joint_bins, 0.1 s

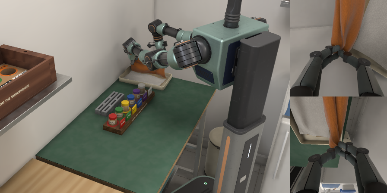R joints 61 -14 31 -13 -106 65, 622 -130 115, -21 -16 -97, 59 -81 0, 0, tips 0 -3 142, 12 7 146, -12 4 144. L joints 55 -12 30 24 -52 -54, 769 -11 108, 48 -50 -72, -41 60 -69, 0, tips 0 7 142, 12 -4 145, -12 -6 144. Torso joints 751. Base. Camera -840 1192 1106, 66 -53 -54, -62 -79 2

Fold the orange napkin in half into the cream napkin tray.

129 128 126 130 128 131 0 128 128 128 128 128 128 128 128 128 127 128 130 127 127 128 0 128 128 128 128 128 128 128 128 128 128 128 128 128
